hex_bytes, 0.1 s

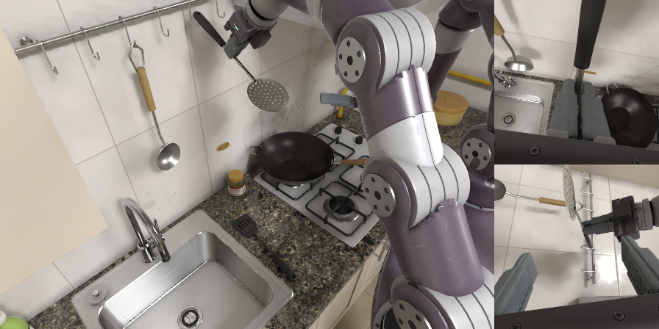R 189 380 698, -99 -17 -2, 16 -92 -36, 94. L -46 301 735, -47 74 48, 73 1 69, 8. Camera 946, -3 67 74, 100 4 0

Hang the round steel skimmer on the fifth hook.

8008008008008008000007EF7FE818800800800FFF
